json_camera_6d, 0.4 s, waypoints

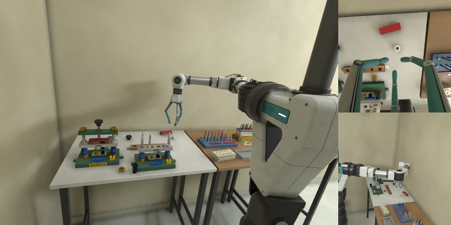R 34 71 1108, -10 96 27, 95 17 -25, 42, tips 0 -27 199, 24 13 199, -23 14 199. Base. Camera 515, 10 -95 -28
{"arm": {"position": [0.034, 0.071, 1.108], "rotation": [0.289, -0.232, 0.929, 0.952, 0.167, -0.254], "gripper": 0.042, "thumb": [0.000, -0.027, 0.199], "index": [0.024, 0.013, 0.199], "middle": [-0.023, 0.014, 0.199]}, "base": [0.000, 0.000, 0.000]}

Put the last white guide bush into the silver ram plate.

{"arm": {"position": [0.031, 0.144, 1.165], "rotation": [0.214, -0.255, 0.943, 0.972, 0.152, -0.180], "gripper": 0.042, "thumb": [0.000, -0.028, 0.199], "index": [0.023, 0.014, 0.199], "middle": [-0.024, 0.014, 0.199]}, "base": [0.000, 0.000, 0.000]}
